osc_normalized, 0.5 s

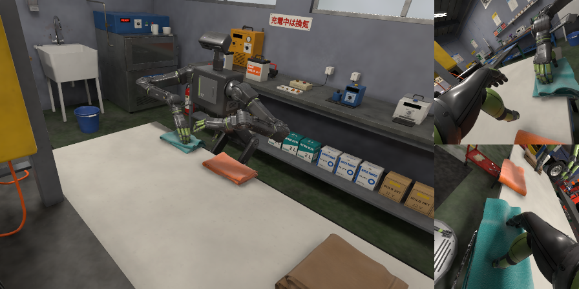R 324 63 826, 0 1 -100, 20 98 1, 95, tips 16 -8 123, 20 99 126, 4 106 126, -13 107 122, -28 104 102. L 383 292 955, 17 -45 -88, -51 72 -47, 80, tips 15 1 124, 21 -93 125, 4 -94 125, -13 -95 122, -28 -96 107. Base. Camera 1216 1151 1549, -65 -60 -47, -71 70 8

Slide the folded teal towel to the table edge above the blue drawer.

[-0.014, -0.002, 0.001, 0.000, 0.000, 0.000, -0.93, 0.000, 0.000, 0.000, 0.004, -0.020, 0.005, 0.005, 0.007, 0.002, 0.000, 0.000, 0.000, 0.000, 0.000, 0.000, 0.000, 0.000, 0.000, 0.000, 0.000, 0.000, -0.66, 0.000, 0.000, 0.000, 0.000, 0.000, 0.000, 0.000, 0.000, 0.000, 0.000, 0.000, 0.000, 0.000, 0.000, 0.000, 0.000, 0.000, 0.000]
